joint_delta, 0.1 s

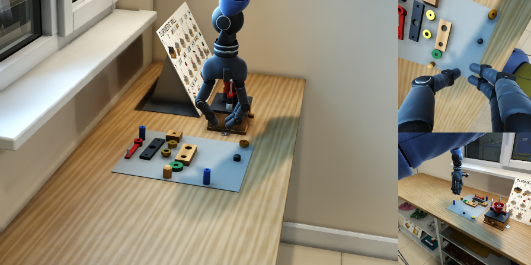R joints 109 14 -115 106 -67 13 -23, 691 48 156, -2 -1 -100, -92 -39 2, 16, tips 0 -20 175, 15 19 177, -15 19 177. Torso joints 641. Base. Camera 261 1483 814, 29 -86 -42, -94 -35 6

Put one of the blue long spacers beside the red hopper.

R479456499463514487501505t500496502i500502502m500503501 B500500500
